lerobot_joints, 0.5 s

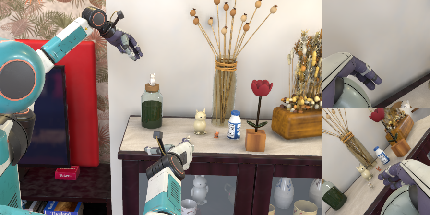R joints 78 7 -89 93 -142 12 -57, 418 325 103, -43 88 -21, 90 44 0, 93, tips 15 -14 120, 21 108 117, 4 109 121, -13 110 118, -28 105 96. L joints 74 106 -40 75 -101 76 -125, 310 760 281, 55 -15 -82, -26 -97 0, 45, tips 15 -18 122, 23 -78 123, 7 -77 123, -8 -31 78, -18 -32 70. Torso joints 635. Camera 376 -735 579, 2 95 -32, 100 -2 2
{"right_j1.pos": 77.9, "right_j2.pos": 7.0, "right_j3.pos": -89.3, "right_j4.pos": 93.4, "right_j5.pos": -141.7, "right_j6.pos": 12.4, "right_j7.pos": -57.4, "right_grip.pos": 100, "right_thumb_x.pos": 14.9, "right_thumb_y.pos": -14.0, "right_thumb_z.pos": 119.7, "right_index_x.pos": 21.4, "right_index_y.pos": 107.7, "right_index_z.pos": 116.9, "right_middle_x.pos": 3.8, "right_middle_y.pos": 109.4, "right_middle_z.pos": 121.1, "right_ring_x.pos": -12.8, "right_ring_y.pos": 110.0, "right_ring_z.pos": 117.6, "right_little_x.pos": -28.5, "right_little_y.pos": 105.3, "right_little_z.pos": 96.0, "left_j1.pos": 74.2, "left_j2.pos": 105.9, "left_j3.pos": -39.6, "left_j4.pos": 75.1, "left_j5.pos": -100.7, "left_j6.pos": 76.2, "left_j7.pos": -124.6, "left_grip.pos": 48, "left_thumb_x.pos": 15.2, "left_thumb_y.pos": -17.6, "left_thumb_z.pos": 122.1, "left_index_x.pos": 23.3, "left_index_y.pos": -77.6, "left_index_z.pos": 122.9, "left_middle_x.pos": 6.6, "left_middle_y.pos": -76.9, "left_middle_z.pos": 123.0, "left_ring_x.pos": -8.5, "left_ring_y.pos": -31.3, "left_ring_z.pos": 78.3, "left_little_x.pos": -18.0, "left_little_y.pos": -32.3, "left_little_z.pos": 70.0, "t1.pos": 635.1}

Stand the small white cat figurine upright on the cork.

{"right_j1.pos": 77.9, "right_j2.pos": 7.0, "right_j3.pos": -89.3, "right_j4.pos": 93.3, "right_j5.pos": -141.6, "right_j6.pos": 12.3, "right_j7.pos": -57.4, "right_grip.pos": 100, "right_thumb_x.pos": 15.0, "right_thumb_y.pos": -14.9, "right_thumb_z.pos": 119.1, "right_index_x.pos": 21.4, "right_index_y.pos": 107.2, "right_index_z.pos": 117.2, "right_middle_x.pos": 3.8, "right_middle_y.pos": 109.4, "right_middle_z.pos": 121.2, "right_ring_x.pos": -12.9, "right_ring_y.pos": 109.9, "right_ring_z.pos": 117.6, "right_little_x.pos": -28.4, "right_little_y.pos": 105.4, "right_little_z.pos": 95.7, "left_j1.pos": 73.9, "left_j2.pos": 105.7, "left_j3.pos": -38.1, "left_j4.pos": 74.4, "left_j5.pos": -101.0, "left_j6.pos": 77.1, "left_j7.pos": -125.3, "left_grip.pos": 48, "left_thumb_x.pos": 15.5, "left_thumb_y.pos": -18.3, "left_thumb_z.pos": 122.2, "left_index_x.pos": 23.3, "left_index_y.pos": -78.1, "left_index_z.pos": 122.9, "left_middle_x.pos": 6.7, "left_middle_y.pos": -77.1, "left_middle_z.pos": 123.0, "left_ring_x.pos": -8.3, "left_ring_y.pos": -31.5, "left_ring_z.pos": 77.6, "left_little_x.pos": -17.7, "left_little_y.pos": -32.3, "left_little_z.pos": 69.8, "t1.pos": 635.1}
